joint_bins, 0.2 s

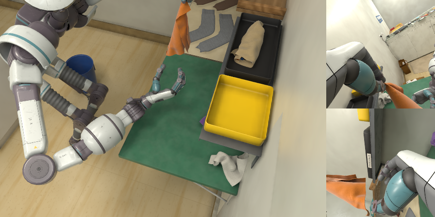R joints 88 55 -70 122 96 26 75, 692 -26 1022, 1 88 48, 100 -1 0, 55, tips 22 20 153, 30 96 155, 6 96 155. L joints 149 42 -73 86 132 -68 -25, 717 52 1333, 9 -37 -93, -18 91 -38, 0, tips 18 -46 154, 26 -63 155, 6 -56 152. Torso joints 284. Base. Camera 931 -805 1918, -19 53 -83, 95 32 -1

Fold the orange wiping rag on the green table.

124 122 130 130 130 136 126 113 128 128 128 128 127 128 128 128 128 131 125 130 122 128 123 129 0 128 128 128 128 128 128 128 128 128 128 128 128 128
